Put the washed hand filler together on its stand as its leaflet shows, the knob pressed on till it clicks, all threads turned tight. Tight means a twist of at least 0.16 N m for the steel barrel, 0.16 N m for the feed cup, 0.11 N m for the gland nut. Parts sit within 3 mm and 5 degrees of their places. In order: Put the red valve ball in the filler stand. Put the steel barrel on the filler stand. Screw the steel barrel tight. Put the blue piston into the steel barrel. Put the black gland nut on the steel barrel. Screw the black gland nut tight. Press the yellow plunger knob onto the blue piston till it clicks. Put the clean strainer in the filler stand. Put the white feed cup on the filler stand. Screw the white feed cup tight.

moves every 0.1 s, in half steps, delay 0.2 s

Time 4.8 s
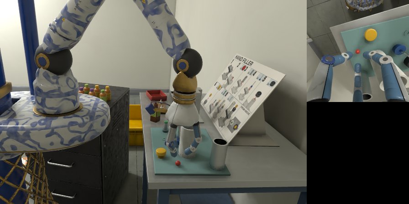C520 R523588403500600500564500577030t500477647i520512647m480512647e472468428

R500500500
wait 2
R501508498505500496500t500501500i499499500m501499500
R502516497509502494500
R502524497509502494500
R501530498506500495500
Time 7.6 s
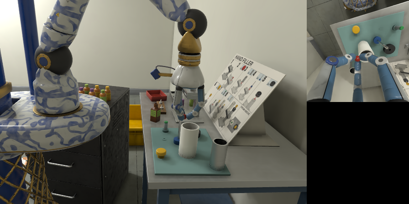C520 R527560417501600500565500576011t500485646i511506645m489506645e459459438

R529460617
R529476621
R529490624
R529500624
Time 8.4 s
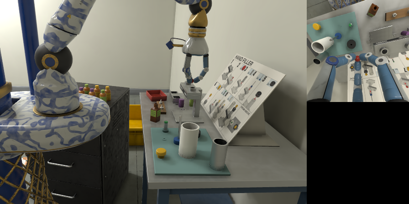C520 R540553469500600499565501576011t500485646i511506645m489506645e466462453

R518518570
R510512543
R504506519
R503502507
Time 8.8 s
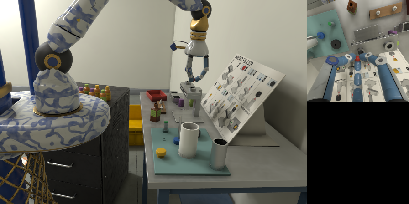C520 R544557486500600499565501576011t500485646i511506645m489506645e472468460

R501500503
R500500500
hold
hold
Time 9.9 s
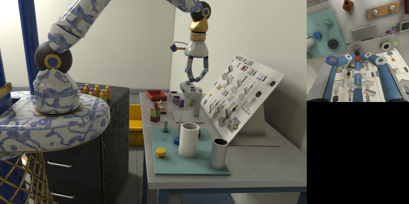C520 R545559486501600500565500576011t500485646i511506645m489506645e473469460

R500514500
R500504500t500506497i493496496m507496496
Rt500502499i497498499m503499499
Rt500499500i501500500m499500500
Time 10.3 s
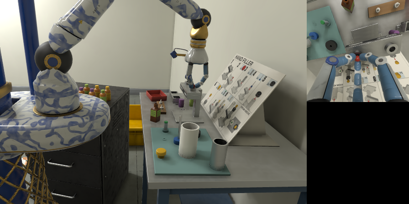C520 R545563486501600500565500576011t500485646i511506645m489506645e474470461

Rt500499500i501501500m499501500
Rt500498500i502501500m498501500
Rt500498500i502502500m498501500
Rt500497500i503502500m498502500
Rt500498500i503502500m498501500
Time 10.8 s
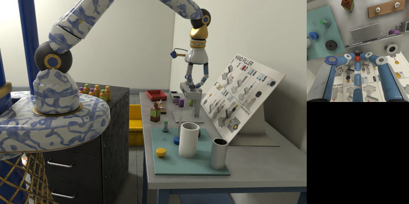C520 R545563486501600500565500576015t500483646i513507645m487507646e474470461

Rt500499500i504502500m498501500
Rt500499500i503502500m498501500
Ri502501501m497502501
Rt500499501i501501501
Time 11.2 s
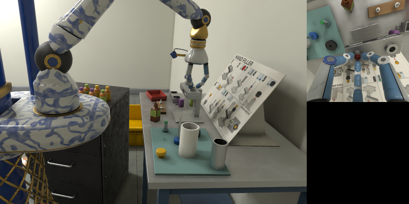C520 R545563486501600500564500576021t500481646i517509645m484509646e474470461

Rt500499501
hold
hold
R501488488
R502478472502498501500t500497500i502501500m498501500
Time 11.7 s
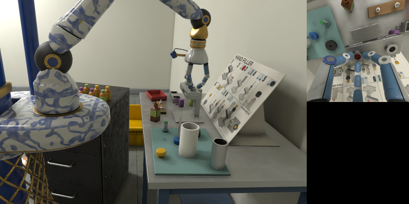C520 R545563486501600500565500576025t500479647i518510646m482510647e474470461

R505480443502496501500t500492500i507504500m493504500
R510488415500496500500t500487500i512507500m488507500
R511498391500496500500t500486500i513507500m487508500
R511504377500494500500
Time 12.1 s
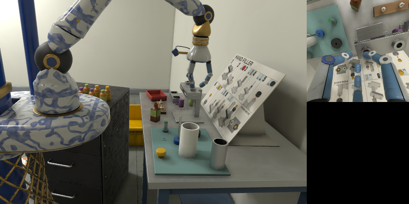C520 R546560474500600500563500578038t500472647i523513646m477513647e473467455

R511508374500494500500m495503500
R512512375499496502500
R511514377499496502500e514510461
R511516377498494499500e515514460
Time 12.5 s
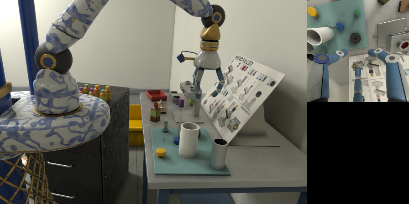C520 R549561446499600501560500580058t500463647i532518646m468519647e474468445

R511520377498494499500e517518454
R511524377498494499500e521524451
R512526387
R509526405498496499500
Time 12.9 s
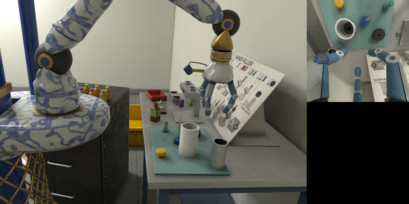C520 R551566419499600500556500583058t500463647i532518646m468519647e478472434

R506524434
R503522463
R501514484
R500506493
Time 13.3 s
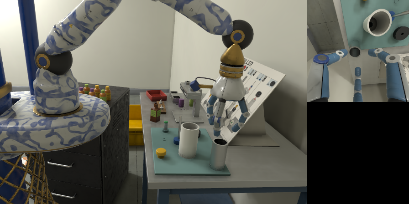C520 R553571404499600500554500584059t500463647i532518646m468519647e482477427

hold
hold
hold
R502512501t500501500i499500500m501499500
R501528503501498498500
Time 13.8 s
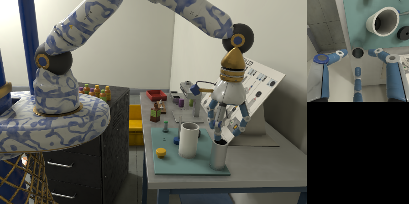C520 R553572403500600500554500584059t500463647i532518646m468519647e482477427

R499540502
R498542499t500503500i498499500m502499500
R500536500t500506500i494496500m507496500
R500528500i491495500m509495500
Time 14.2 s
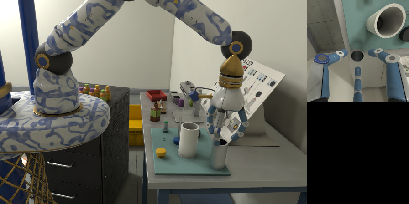C520 R553579403500600500554500584057t500464647i532518646m469518647e484480426

Rt500506500i496498500m504498500
R500504500t500506500i496498500m504498500
R500500500t500503499i498499499m503498499
Rt500510496i488493495m514492494
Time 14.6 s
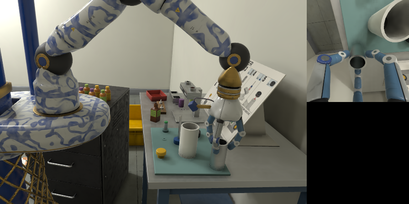C520 R553584403500600500554500584042t500471647i525515646m475515647e486481425

Rt500517492i479487489m523487488
Rt500521491i476486487m526485486
Rt500520491i476486487m525485486
hold
Rm524484486
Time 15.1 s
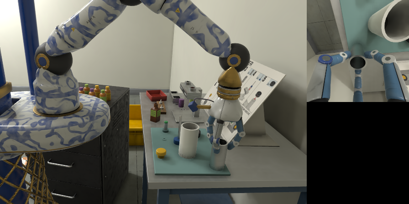C520 R553584403500600500554500584037t500473646i523513645m478514646e486481425

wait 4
R500496500
hold
hold
hold
R500478500500490500500
R498454503500476500500
R496428517500460500500
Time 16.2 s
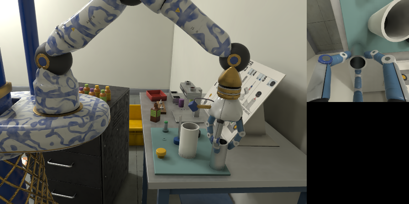C520 R553581403500600500549500587037t500473646i522513645m477514646e485481425

R492410536500446500500i477488488m524482486
R487408559500438500500
R482416580500432500500
R479428595500430500500
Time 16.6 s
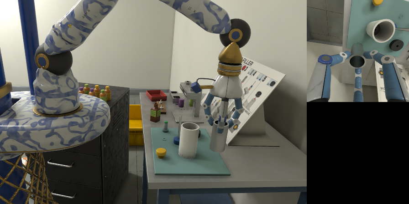C520 R551565411500600500515500599037t500472646i521513645m477514646e477472428

R478440604500430500500
R477450608502430501500
R477458612502432501500
R474466613502432501500i479487489m524481485
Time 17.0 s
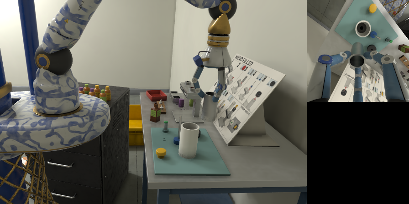C520 R547551433501600500462500593037t500472646i521513645m477514646e469465435

R475472616502430501500
R475476616500430500500
R475480616500432500500
R476486607502438501500
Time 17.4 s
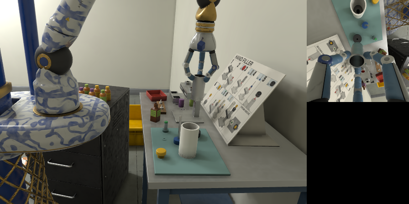C520 R540545461500600499417500555037t500472646i520512645m477513646e465461441

R479490592502446501500
R485492565502460501500
R492494540503474499500
R496498519501488498500
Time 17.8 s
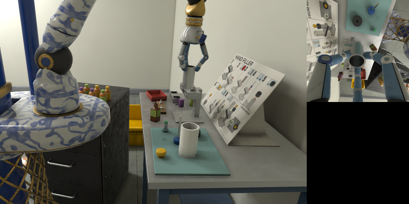C520 R537543478500600499403500524037t500472646i520512645m476513646e465462446

R497498508
R498498503i481487489m524481485
R499498502502500501500
hold
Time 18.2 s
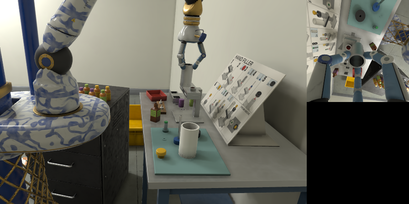C520 R536543481500600500402500518037t500472646i521512645m476513646e465462446

R501498498
hold
hold
hold
hold
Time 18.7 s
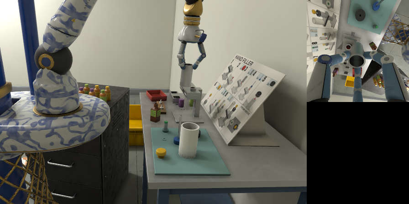C520 R536543481500600500402500518037t500472646i521512645m476513646e465462446

Rm524480484
hold
R498500499
hold
R500498500i482488490
hold
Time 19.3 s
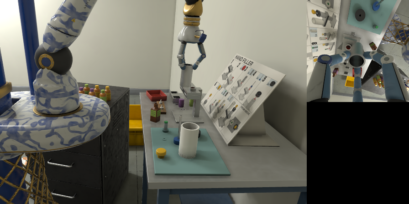C520 R536544481500600500402500518037t500471646i521512645m476512646e465462446

R502496501
R514498507499500502500
R527500514498500503500
R537502520498500503500
R539504521498500503500
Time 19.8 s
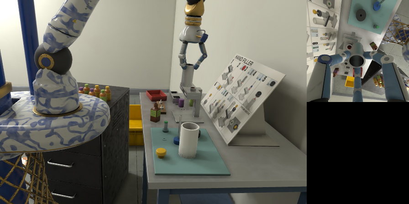C520 R539544483498600499402498518037t500471646i521512645m476512646e469464447

R529510515
R514512507
R502508501t499521491i483488491
hold
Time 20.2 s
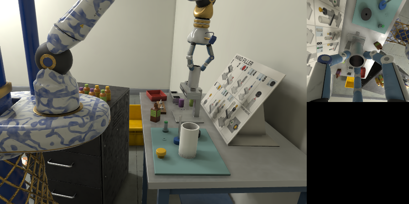C520 R545546486496600498402497518037t500471646i521512645m476512646e477470450

R497500498
R495500497501500498500
R493500496502500497500
R493500496503500495500
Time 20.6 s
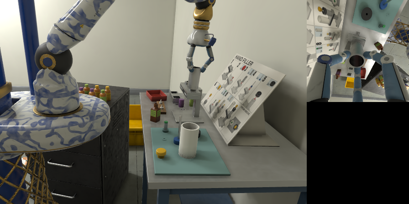C520 R545547486497600499402497518037t500471646i521512645m476512646e476469449

R497502498503500495500
R498504499503500495500
hold
Rt499521491i484488491m524480484
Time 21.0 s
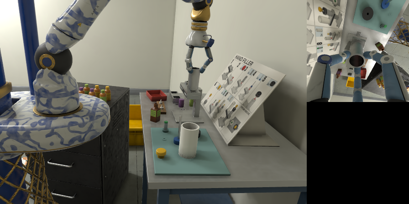C520 R544548485501600501402501518037t500471646i521512645m476512646e473467448

hold
hold
R501500498500528500500t499519492i487490493m521481486
R501500498499560502500t499518493i489491494m519482487
R501500498501586503500t499516494i490492496m518482489
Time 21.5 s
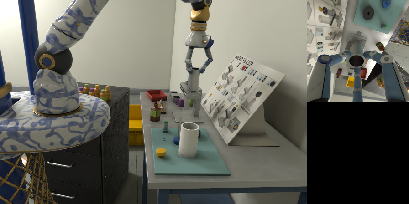C520 R544548485501600501402501521037t500471646i521511645m476512646e473467448

R503500499501606503500t499516494i492492496m517483489
R503500499501616503500t499515494i492493496
R504502498499618502500t499515495i492493496m516483490
R502502497498618503500t499514495i492493496m516484490
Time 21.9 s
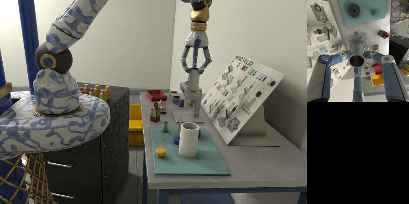C520 R544548486501600501438500579037t500471646i522512645m476513646e472466452

R502500497501618503500
R502502497501618503500t499515495m515484491
R501502496499618502500t499514495
R501500496499616502500t499514495i492493496
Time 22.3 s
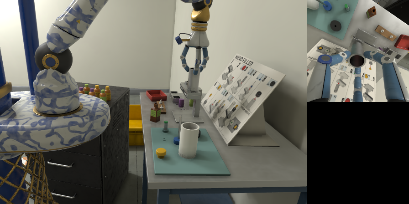C520 R545548486500600501522499597038t500472646i523512646m477514646e471466457

R501500496499616502500t499514495
R499502497499618502500
R499502497499618502500
R499500497501618503500t499513495i491494496
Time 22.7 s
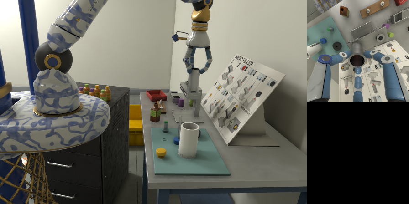C520 R545548486500600500590500544038t500472646i523512646m478514646e470466461

R498500499500616500500
R498502499500616500500t499513495m515483490
R497500501499618502500t499514495m514483491
R497500501499618502500
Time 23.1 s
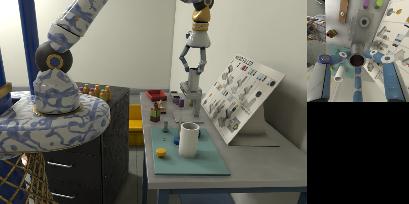C520 R545548485500600500591500459038t500471646i523512645m478514646e469467464

R499500502500616500500
R499500502500616500500e493504529
R498502503499614502500t499510496i494496497m510488494
R499502504499596502500t500504499i498499499m504496498
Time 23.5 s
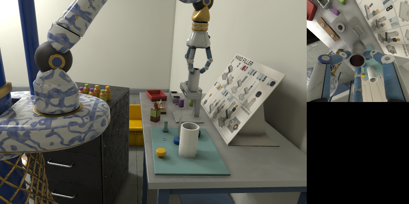C520 R545548485500600500514500401038t500471646i523512645m477513646e467467469

R501502503500566500500t500499500i501500500m499500500
R501502503500512500500t500498500i501500500m499500500
R501502503500458500500t500497500i502500500m499499500
R499502502500418500500t500497500i502500500m498500500
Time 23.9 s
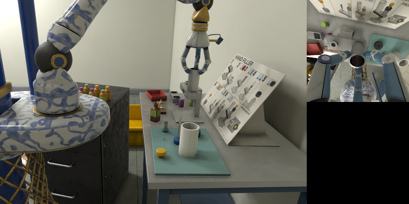C520 R545548485500600500469500405041t500470646i524513645m476516646e467468472

R500500500501394498500i503501500m498501500
R500500500501386498500
R500500500501384498500
R500498500500384500500i501501500m499501500
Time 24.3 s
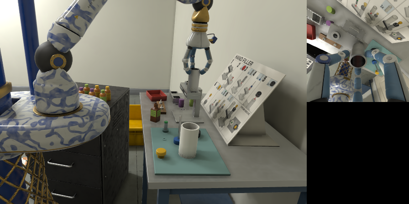C520 R545548486500600500531500405046t500467646i527514646m474515646e468467468

R500498500500384500500t500499500i501502500m498501500
R500500500500384500500i501502501
R499500497501384498500i501502501
R500500500501384498500i501501501
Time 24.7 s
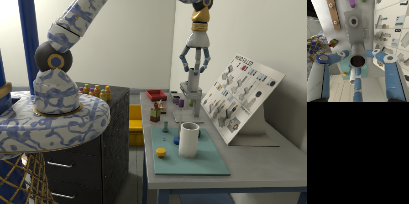C520 R545548486500600500593500464049t500467646i528515646m472516646e469467464

R500500500500384500500m499500500
R500500500500384500500
R500500500500386500500
R498498499500386500500
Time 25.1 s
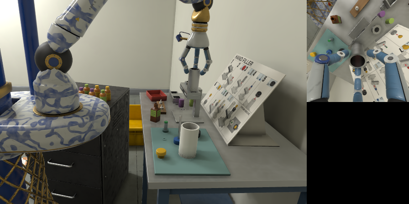C520 R545549486500600500586500550051t500466646i529517647m471517646e470466460

R500500500500384500500
R500500500501384498500
R500500500501384498500
R498498499500384500500
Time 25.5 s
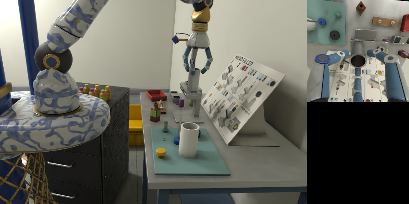C520 R545549485500600500516500599051t500466646i529517647m471517646e472467456

R500500500500384500500
R500500500501386498500
R500498500501388498500t500502501i497499500m502499501
R500498500500406500500t500504501i495497500m504498501
